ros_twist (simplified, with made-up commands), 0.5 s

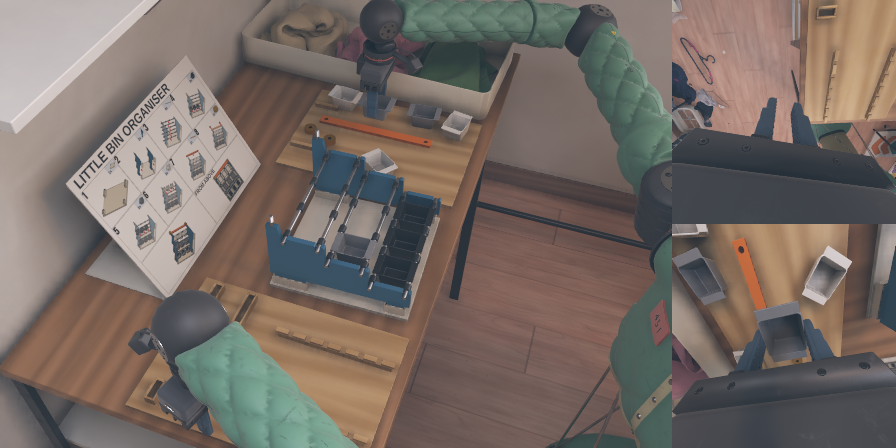R 572 -678 135, 1 -1 -100, 36 93 0, 51. L 841 133 226, 0 1 -100, -62 -79 -1, 22. Camera 679 604 1105, -1 -69 -73, -100 2 0

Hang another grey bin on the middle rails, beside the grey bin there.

right_twist: {linear: {x: 0.028, y: 0.216, z: 0.070}, angular: {x: -0.01, y: 0.00, z: 0.02}}
right_gripper: {position: 0.047}
left_twist: {linear: {x: 0.000, y: 0.000, z: 0.000}, angular: {x: 0.00, y: 0.00, z: 0.00}}
left_gripper: {position: 0.022}
